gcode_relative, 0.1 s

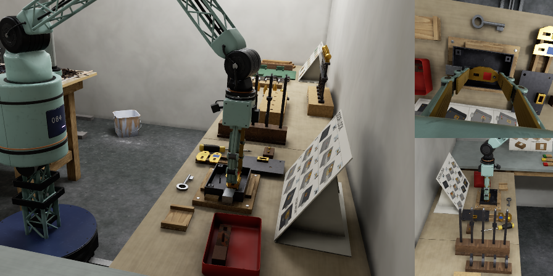R 934 -243 835, 0 0 -100, 0 100 0, 90. Base. Camera 1087 -1349 1362, -20 91 -35, 97 23 4

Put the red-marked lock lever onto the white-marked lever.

G91 G1 X-0.1 Y0.0 Z-2.3 A0.0 B0.0 C0.0 S78.4
